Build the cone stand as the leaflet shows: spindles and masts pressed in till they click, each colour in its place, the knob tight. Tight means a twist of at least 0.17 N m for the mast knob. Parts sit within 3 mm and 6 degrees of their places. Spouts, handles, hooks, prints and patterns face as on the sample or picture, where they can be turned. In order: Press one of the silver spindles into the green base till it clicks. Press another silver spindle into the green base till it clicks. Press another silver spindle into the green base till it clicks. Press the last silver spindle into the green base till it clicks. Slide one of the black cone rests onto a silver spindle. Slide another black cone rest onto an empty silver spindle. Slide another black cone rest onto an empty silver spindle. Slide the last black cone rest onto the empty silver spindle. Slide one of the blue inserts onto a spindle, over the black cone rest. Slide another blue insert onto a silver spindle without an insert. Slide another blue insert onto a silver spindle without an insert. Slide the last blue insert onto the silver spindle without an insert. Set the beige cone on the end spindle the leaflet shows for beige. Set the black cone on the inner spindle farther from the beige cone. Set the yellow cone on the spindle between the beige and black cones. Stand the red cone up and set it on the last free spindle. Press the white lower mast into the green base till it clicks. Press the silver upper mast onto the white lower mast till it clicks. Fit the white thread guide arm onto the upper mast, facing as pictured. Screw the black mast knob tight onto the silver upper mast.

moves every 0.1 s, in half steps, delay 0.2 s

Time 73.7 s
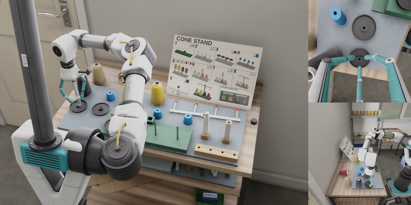C542 R404765546500600500443500418033t500477699i519511700m480512699e480674502

Rt500504500i495498500m503498500
Rt500504500i496497500m503498500
Rt500504500i496497500m503498500
Rt500504500i496497500m503498500
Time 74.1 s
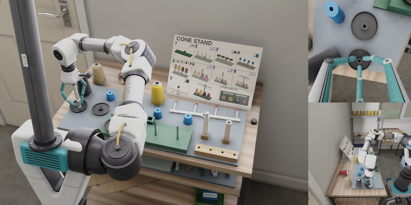C542 R404768546500600500443500418023t500482699i514508700m483510699e480676502

Rt500499500i500499500m503498501
Rt500499500m503498500
R499496499t500503499i496497498m502499499
R499482499t500509498i490495497m505497498
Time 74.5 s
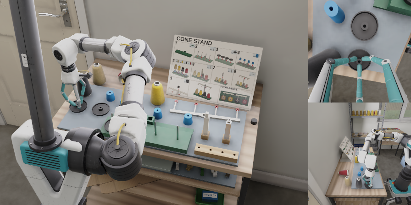C542 R404768546500600500443500418018t500484700i512507700m486508700e480676502

R500462497t500510497i488494496m507496497
R511430492m508495497e514458489
R528408480i490493496m509495496
R558404465t500507498i491492496
